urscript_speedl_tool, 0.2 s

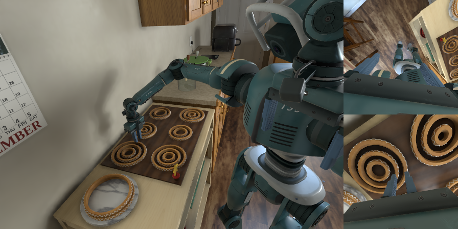R -237 647 815, 0 100 0, 54 0 84, 22. L 210 244 274, 0 100 0, -43 0 90, 110. Base. Camera 715, -4 53 85, 100 7 0

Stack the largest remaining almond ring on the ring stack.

speedl(in_tool([0.022, 0.053, 0.062, 0.00, 0.00, 0.00]), a=5) # right
rq_move(203) # right
speedl(in_tool([0.000, 0.000, 0.000, 0.00, 0.00, 0.00]), a=5) # left
rq_move(0) # left
set_base([0.000, 0.000, 0.00])
